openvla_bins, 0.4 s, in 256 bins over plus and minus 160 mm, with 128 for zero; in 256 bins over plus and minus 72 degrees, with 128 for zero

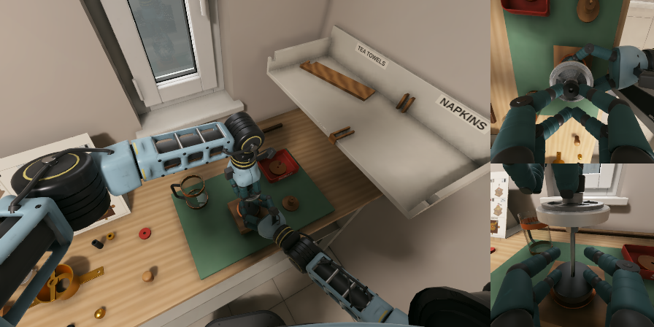R 14 127 731, -62 -48 62, 78 -50 38, 31, tips 19 -23 131, 19 24 131, -19 24 131, -19 -23 131. L -5 72 650, -1 60 80, 50 69 -52, 15, tips 18 14 131, 19 -17 131, -19 -6 128, -19 6 128. Base. Camera 761, 0 -60 -80

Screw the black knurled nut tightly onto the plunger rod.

128 128 128 128 128 128 71 128 128 128 128 128 128 128 128 128 128 128 128 129 119 135 128 177 193 1 128 128 128 128 128 128 128 128 128 128 128 128 128 128 128
